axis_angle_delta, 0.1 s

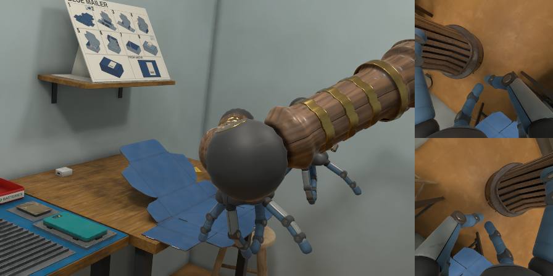R 411 -244 858, -27 -4 -96, -13 99 0, 10, tips 0 -14 179, 140 0 161, 0 15 179, -140 0 160. L 415 228 857, -27 4 -96, 15 99 0, 10, tips 0 15 179, 140 0 160, 0 -15 179, -140 0 161. Base. Camera 78 1113 1309, 47 -86 -21, -86 -50 11

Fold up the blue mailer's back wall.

right position: 0.1 0.0 -2.0; rotation: 0.01 0.11 0.99 0.5; index: 0.0 0.0 0.0; middle: 0.0 0.0 0.0; ring: -0.1 0.0 0.0
left position: -0.2 -0.3 -2.1; gripper: 1.0; index: 0.0 0.0 0.0; middle: 0.0 0.0 0.0; ring: 0.0 0.0 0.0
base: 0.0 0.0 0.0
